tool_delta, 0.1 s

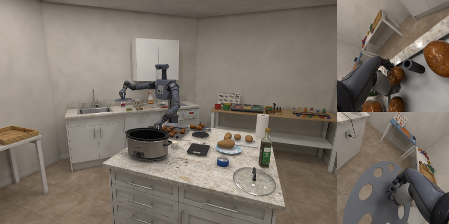R -605 412 2617, 0 100 0, -47 0 -88, 9, tips 15 30 124, 15 62 126, 7 45 63, -10 43 56, -22 42 51. L -121 681 2004, -9 97 -24, 98 5 -17, 44, tips 15 -17 124, 24 -75 125, 7 -76 125, -10 -41 63, -21 -39 57. Base. Camera 715, 0 22 97, 100 0 0

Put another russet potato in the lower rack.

R500500499500500500491t503531487i507468484m500500500r500500500l500500500 L496499483500500500485t501484497i499510499m500509498r500500497l500499498 B500500500
